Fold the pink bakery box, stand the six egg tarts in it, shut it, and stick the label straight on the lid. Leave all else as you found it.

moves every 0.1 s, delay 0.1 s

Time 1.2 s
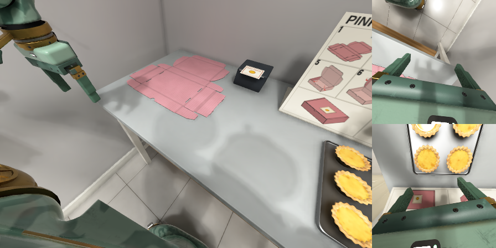C551 R632566282500600499409500541110e629526212 L425558322500600499409500541110e375503270 E523551

hold
R500499500 B500501496
B499504487
L500499499 B499509474
B499514460
B499518448
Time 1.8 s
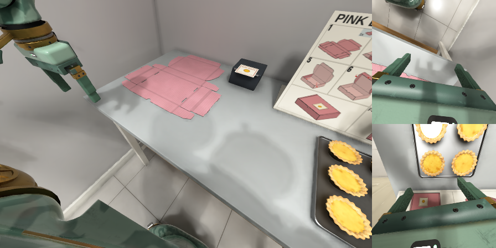C551 R632566282499600499409500541110e630526214 L426558322500600499409500541110e375503268 E523551

B498521438
R500500499 B498524430
B499526424
B499527421
B499527421
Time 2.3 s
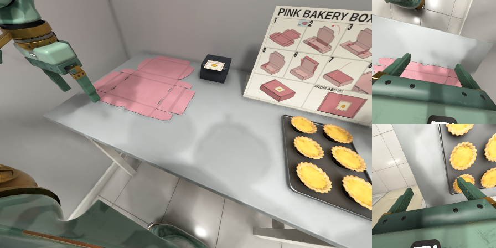C551 R632566282500600499409500541110e630527215 L426558322500600499409500541110e375503267 E523551

B498526422
B498524427
B499522433
L500500500 B499520443
B499516453
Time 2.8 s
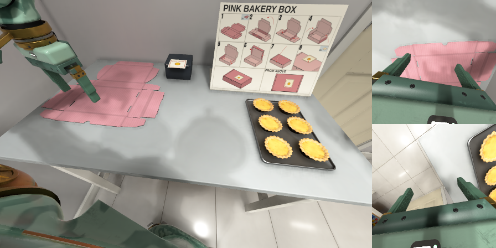C551 R632566282499600500409500541110e630527214 L426558322500600499409500541110e375503268 E523551

B499511466
R500499499 B499507479
hold
hold
hold
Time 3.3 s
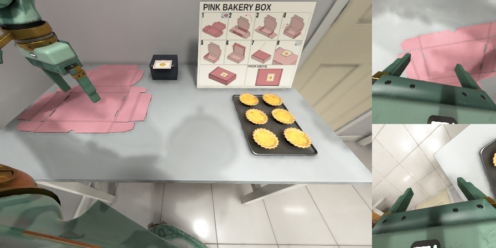C551 R632566282499600499409500541110e629527211 L426558322500600499409500541110e376503270 E523551

hold
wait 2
E504498
E523488
E555473
E589456
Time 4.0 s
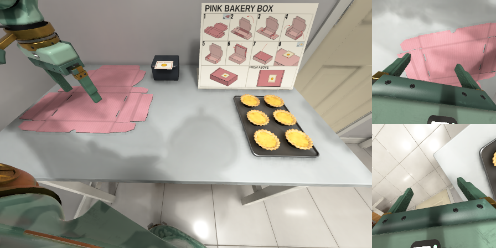C551 R633566279499600499410500543110e629527209 L427559323500600499410500543110e376503273 E525551

E614443
E622439
E611444
E583459
hold
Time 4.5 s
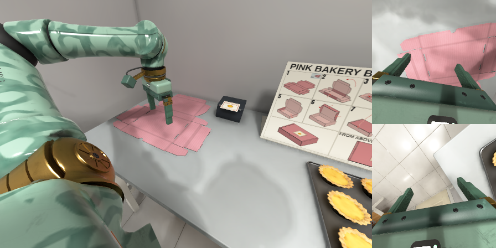C536 R640572203499600500443500582110e601532144 L484564345499600499443500582110e415509327 E555535

hold
hold
hold
hold
hold
hold
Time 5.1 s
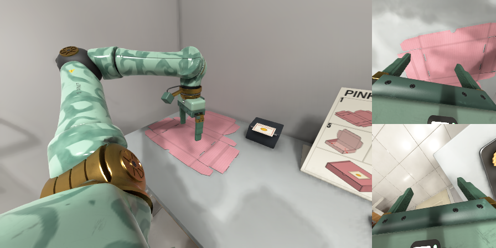C531 R634574180499600500458500591110e585534128 L504566345499600499458500591110e432511339 E565531

L501510522500493500493
L502520544500485499487
L502526555500482499500e509520515
L502526555501482500493e511522516
L503525554501482500500e513523516
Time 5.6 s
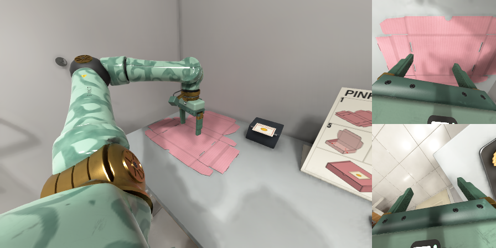C531 R634574180499600500458500591110e585534128 L505574362500600499441501581090e434516343 E565531

L503524551501482499500e515523515
L501515533501488499500e508516509
L500506513e503505503
hold
hold
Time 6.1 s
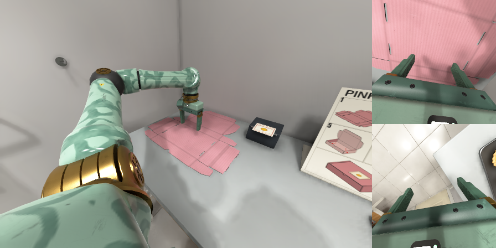C531 R634573180499600500458500591110e586534128 L506582379500600499426501567090e440524349 E565531

L500515501501501500500
L500527501
L501525500500501500500
L500515500
L500508500
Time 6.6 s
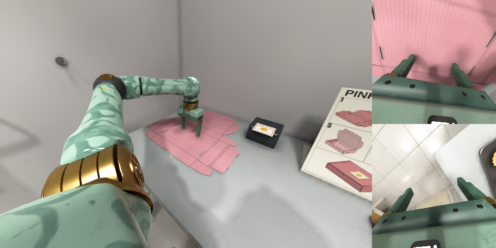C531 R634573180499600500458500591110e585534128 L506591379500600500427500568090e440528350 E565531

L500506500
L500504500
hold
hold
L497501494
L494501488
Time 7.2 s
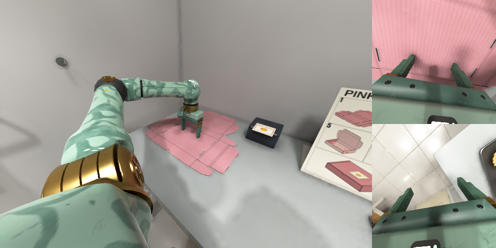C531 R634574180499600500458500591110e585534128 L506593379500600500427500568090e440530350 E565531

L492501485
L492501485
L492502485
L492502485
L492502486
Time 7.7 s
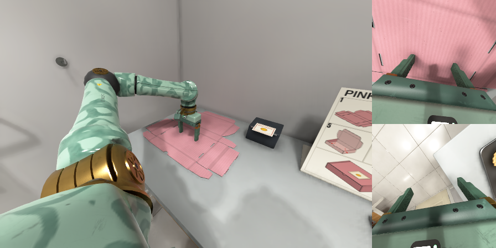C531 R634574180499600500458500591110e585534128 L503593373500600500427500568090e436523347 E565531

L492502485
L492502485
L492502485
L492503485
L492503485
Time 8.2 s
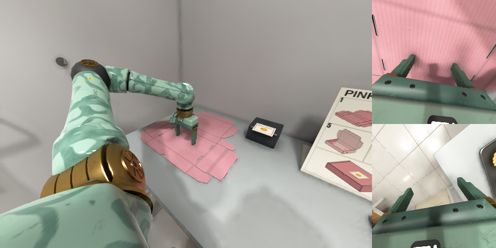C531 R634574180499600500458500591110e585534128 L499593366500600501427500568090e433518343 E565531

L492503484
L492503484
L492503484
L492503485
L492504485e493498494
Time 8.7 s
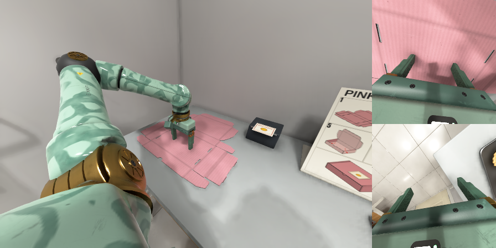C531 R634574180499600500458500591110e585534128 L496593358500600501427500568090e430513339 E565531

L492504484
L492504484
L492504485
L492504485
L492504486
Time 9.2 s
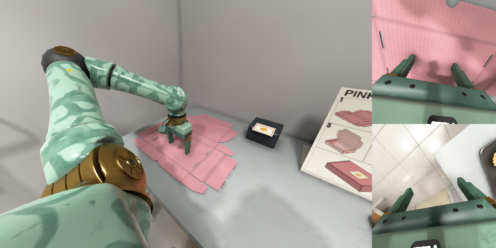C531 R634573180499600500458500591110e585534128 L492593351501600501427500568090e426511335 E565531

L493504487
L494504488
L496505492
hold
L498504498
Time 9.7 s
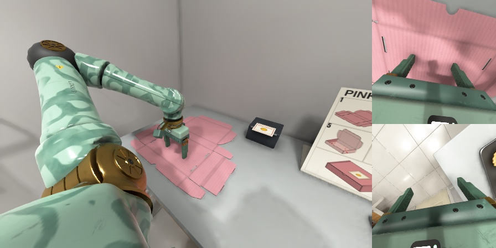C531 R634573180499600500458500591110e585534128 L490593346501600501427500568090e424508332 E565531

hold
L498504498
L496504493
L494505486
L492505482
L491505481
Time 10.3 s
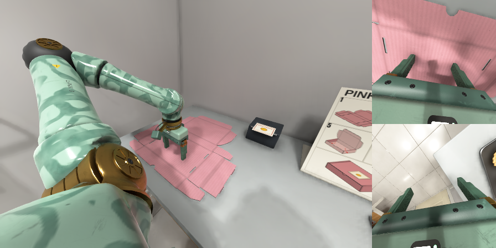C531 R634573180499600500458500591110e585534128 L489593344501600501427500568090e423507330 E565531

L492505482
L494505487
L496505493
hold
hold
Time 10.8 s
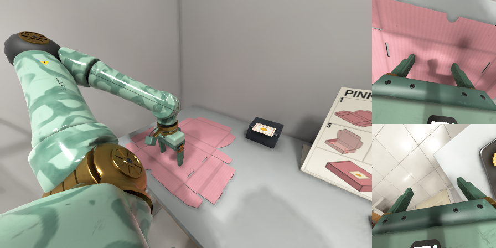C531 R634573180499600500458500591110e585534128 L486593337501600501427500568090e421505327 E565531

hold
L507488511499506501500e503504507
L516474524499512501504e507506512
L524470536499521500500
L527477542499529500504
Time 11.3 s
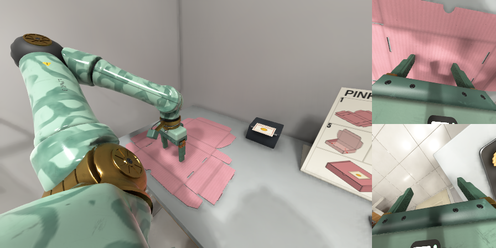C531 R634573180499600500458500591110e586534128 L489588342500600500433500574094e423506329 E565531

L530484547499533499500
L530489549500533499503
L527494545500529500500e526537533
L523497538501524500500e525538528
L521499535501521500503e526534523
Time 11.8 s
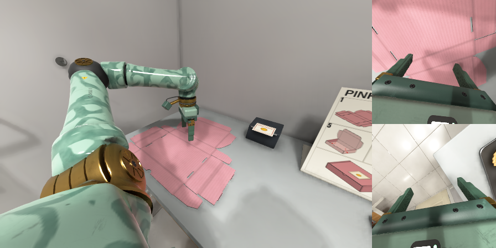C531 R634573180499600500458500591110e585534128 L503580364499600497479502598101e434520344 E565531

L519500534501520500500e526516515
L519501533500519500500e530497510
L520501533500519499500e532485506
L522502535501521499503e536484505
L525505541501527499500e545488505
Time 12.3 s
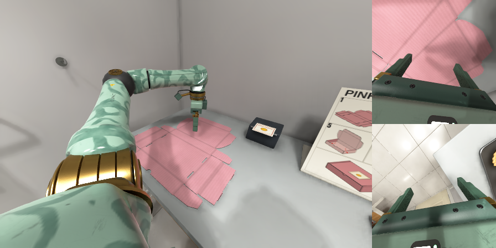C531 R634573180499600500458500591110e585534128 L513581381498600496515504599104e449524352 E565531

L529509546500532499503e557496506
L531513548500534499500e564508505
L528515542501530499500e561515502
L516510525501518499500
L506503509
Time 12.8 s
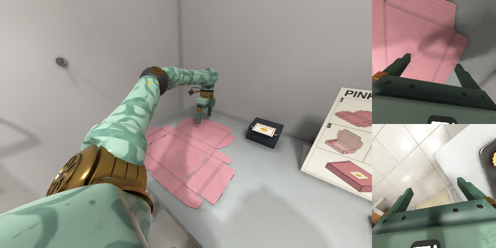C531 R634574180499600500458500591110e585534128 L527586403497600496562505578110e478524354 E565531

hold
L500499500
L500502500
L500510500501500499500
L500516501
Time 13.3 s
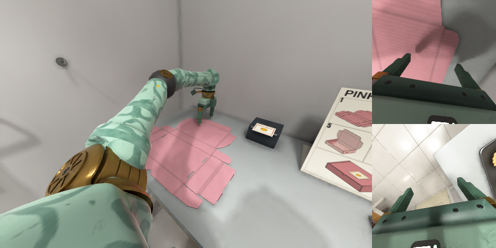C531 R634574180499600500458500591110e585534128 L529587405498600497566504575110e481526354 E565531

L500514501
L500509500
L500506499
L499506499
L499505500
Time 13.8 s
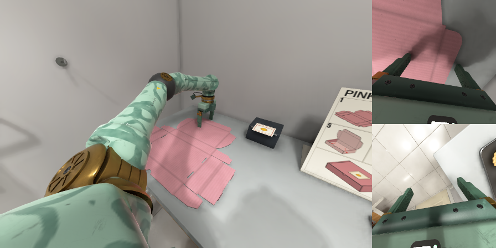C531 R634574180499600500458500591110e585534128 L529593406499600498566503575110e481528354 E565531

L499507500500500500495
L498508499
L498509498
L498509499500499500495
hold
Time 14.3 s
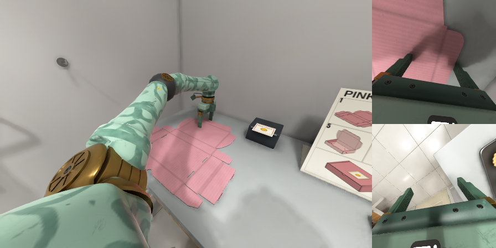C531 R634574180499600500458500591110e586534129 L529594406498600497566503575104e481528355 E565531

L499509500500499499495
hold
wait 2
L498509500500500500505
hold
hold
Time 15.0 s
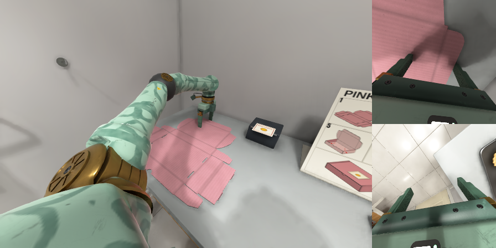C531 R634574180499600500458500591110e586534129 L529594405498600497566504575100e481528355 E565531

L498509500500500499505
hold
hold
hold
hold
hold
hold
hold
hold
hold
hold
hold
L498509499500500500505
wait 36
L498508500502500498500
L497506500504500496500
L497504500508499493505
L497502500512499490500
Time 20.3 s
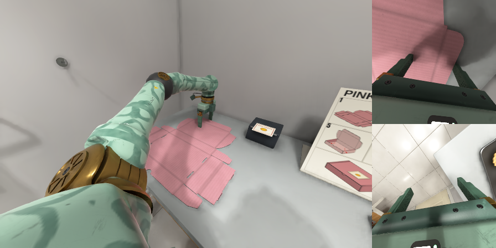C531 R634574180499600500458500591110e585534129 L528593405500600500566500575099e479528355 E565531

L496501500513499488500
L496501499513500487505
L497504500509500492505
L498507501504500496505
L499508502502500499505
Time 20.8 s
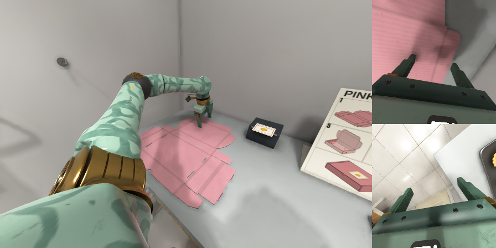C531 R634574180499600500458500591110e586534129 L528591404515597517564477573087e460528355 E565531

L500508503501500499505
L500507504502500499505
L500506504502500498510
L500501502502500498507
L498497499
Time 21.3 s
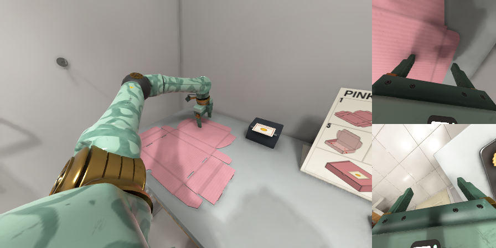C531 R634574180499600500458500591110e586534129 L528590404516597517564477573091e459528355 E565531

L500496500
L503496503500500500521
L505500504495500505500
L504505504489501510513
L504508502487501511500
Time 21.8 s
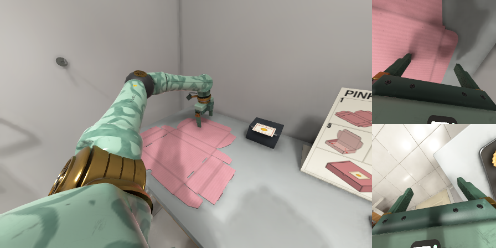C531 R634573180499600500458500591110e586534128 L529590405511599513565483574107e463527355 E565531

L503510500489500510500
L501509499493500507500
L500508500496500503500
L499506500498500501500
L499506500500500500495
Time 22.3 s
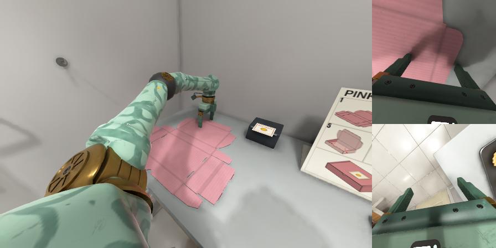C531 R634574180499600500458500591110e585534129 L530594405499600497566503575107e481527354 E565531

L499507500
L498508499501500500495
L498509500500500500495
hold
hold
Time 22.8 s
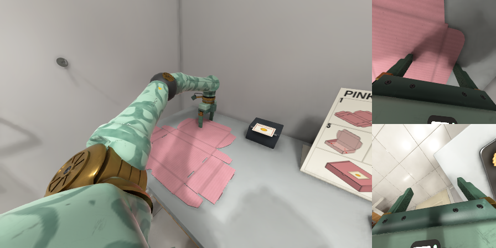C531 R634574180499600500458500591110e586534129 L529594405498600497566504575100e482528355 E565531

L499509500500500499495
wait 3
L499509500500500499505
hold
hold
L498509500501500499505
hold
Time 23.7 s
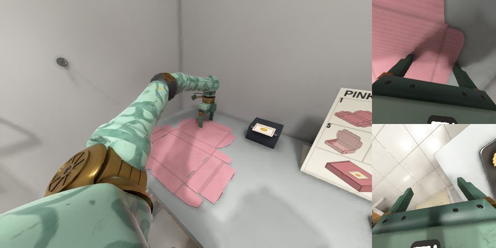C531 R634574180499600500458500591110e586534129 L530594405498600497566503575098e482528354 E565531

hold
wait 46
L497508500502500498504
L497507500504500496500
L496505500509500493500
L495503499512500489500
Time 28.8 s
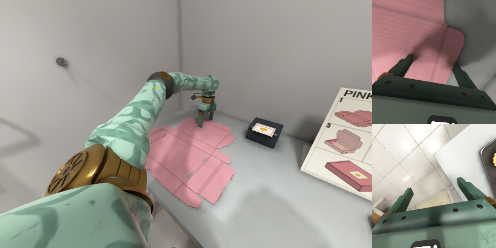C531 R634574180499600500458500591110e585534129 L529593405500600500566500575098e480527355 E565531

L494502498514500487500
L495502498515500487504
L497504500510500491504
L498507501504501496504
L499508502502501498504
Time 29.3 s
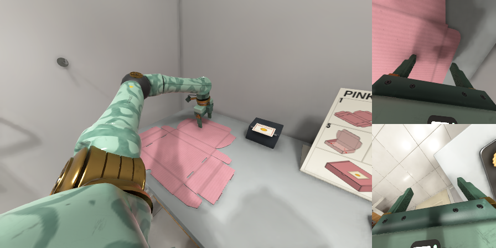C531 R634574180499600500458500591110e586534129 L528591404516597518564476573083e459528355 E565531

L500508503502501498504
hold
L500508504502500499510
hold
L499509502502500499493
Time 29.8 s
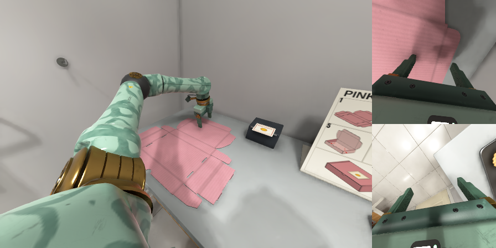C531 R634574180499600500458500591110e586534129 L528591404516597518564476573087e459528355 E565531

hold
L500508502502500498497
L500508503501500499524
L502509506497500503500
L501513506491500509510
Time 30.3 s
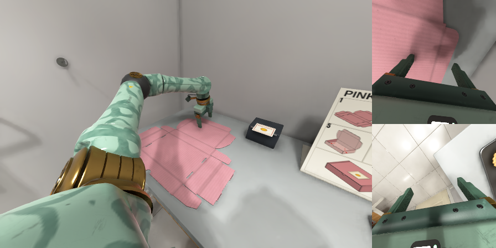C531 R634574180499600500458500591110e586534129 L528590404516597517564476573100e459528355 E565531

L501514506488500511500
L501514504489500510496
L500511502495501505500
L499508500501501500500
L498505501505500496496
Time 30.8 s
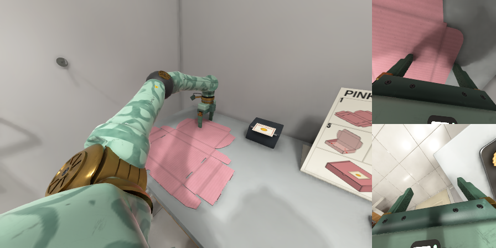C531 R634574180499600500458500591110e585534129 L529593405500600499567501575099e479527355 E565531

L498504501507500495500
L498503502509500493496
L498502501510500491500
L498501501511499490496
L497501500511499490500
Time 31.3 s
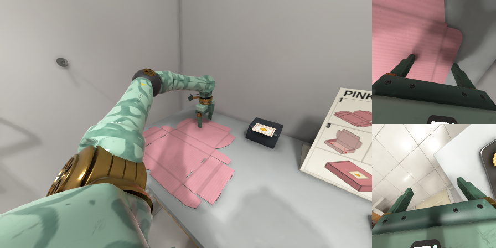C531 R634574180499600500458500591110e586534129 L528592404509599510566487574088e469525355 E565531

L497502499511500489496
L496502498511500490500
L495503498511500490496
L495504497510500491500
L495504497509501492496
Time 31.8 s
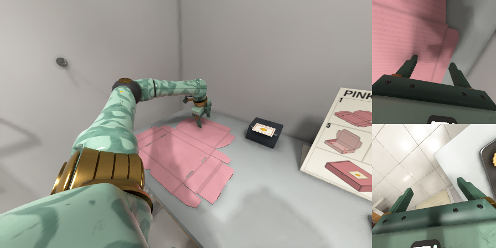C531 R634574180499600500458500591110e585534129 L527589403525593528561463570078e451532355 E565531

L495506496508501492500
L495507496508501493496
L495508495507500494500
L496508496505500496496
L495509496503500498500
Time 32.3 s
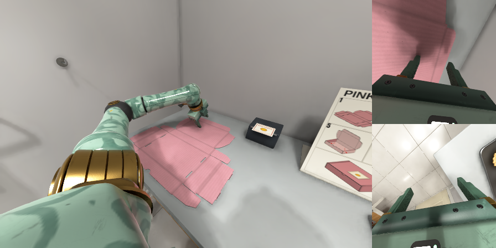C531 R634574180499600500458500591110e586534129 L525588401535585540556447564061e440551352 E565531

L496509497501500499496
L496510496
L497511497498500502496
L496512496495501504500
L497513496491501508496
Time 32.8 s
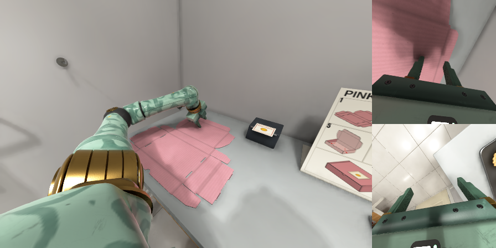C531 R634574180499600500458500591110e586534129 L524589399535584540556446563048e438556351 E565531

L497514496487500511500
L497514497481500517496e532437511
L497513497478500519500
L500510498485500514496
hold
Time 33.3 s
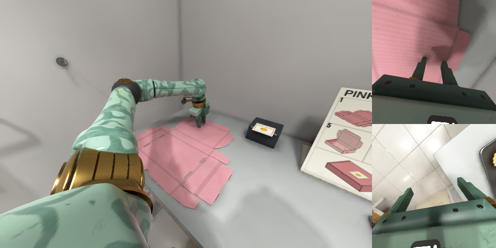C531 R634574180499600500458500591110e585534129 L522592398513598514565481574032e450533354 E565531

L500505500499500500496
hold
L500505501501500499496
hold
hold
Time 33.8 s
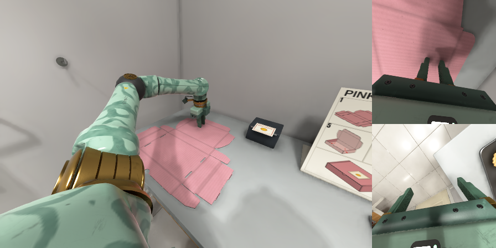C531 R634573180499600500458500591110e586534129 L522592398511599512566484574024e455529355 E565531

L503491503499500501513
L505478506497500503540
L509477513494500506540
L512486518490500509540
L516494517490501509538
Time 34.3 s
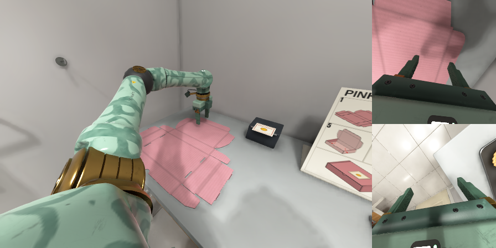C531 R634573180499600500458500591110e586534129 L524586402504600505566494575087e463523354 E565531

L512498509494501504500
L503498503498500501500
hold
hold
L499513501e493511504
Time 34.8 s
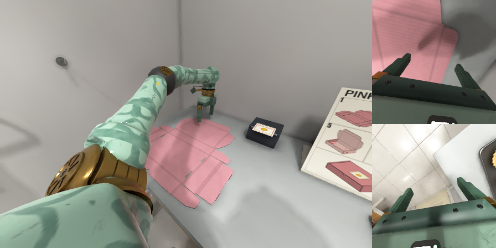C531 R634573180499600500458500591110e586534128 L528584405498600497567504574110e481523353 E565531

L497524502501499499500
L495523502
L498513501
L500507500
L500506500
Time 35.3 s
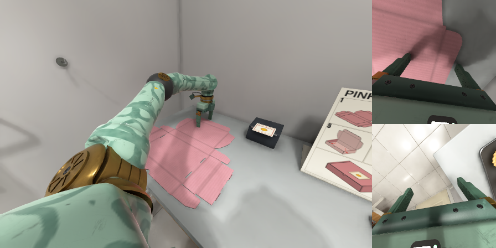C531 R634574180499600500458500591110e585534128 L527593406498600497566503575110e479528355 E565531

L499505500
L499507500500500500495
L498508499
L498509499501500500495
L498509499
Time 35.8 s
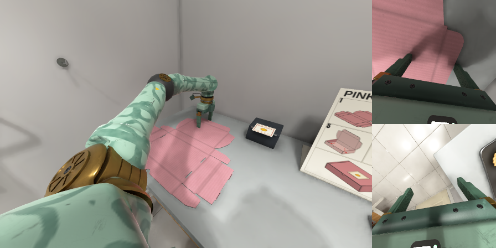C531 R634574180499600500458500591110e586535129 L527594406498600497566503575103e480529355 E565531

L499509500500500499495
hold
hold
hold
L499509500500500499505
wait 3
L498509499500500500505
hold
hold
